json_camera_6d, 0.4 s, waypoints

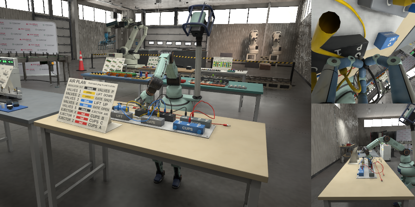R -108 16 1618, -44 59 68, -50 -79 36, 9, tips 0 -9 130, 13 5 133, -13 5 133. Base. Camera 510, 3 -97 -25
{"arm": {"position": [-0.108, 0.016, 1.618], "rotation": [-0.748, 0.175, -0.640, -0.495, -0.789, 0.364], "gripper": 0.009, "thumb": [0.000, -0.009, 0.130], "index": [0.013, 0.005, 0.133], "middle": [-0.013, 0.005, 0.133]}, "base": [0.000, 0.000, 0.000]}

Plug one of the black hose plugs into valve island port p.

{"arm": {"position": [-0.108, 0.021, 1.620], "rotation": [-0.749, 0.175, -0.639, -0.495, -0.789, 0.364], "gripper": 0.000, "thumb": [0.000, -0.008, 0.130], "index": [0.005, 0.003, 0.127], "middle": [-0.003, 0.002, 0.127]}, "base": [0.000, 0.000, 0.000]}
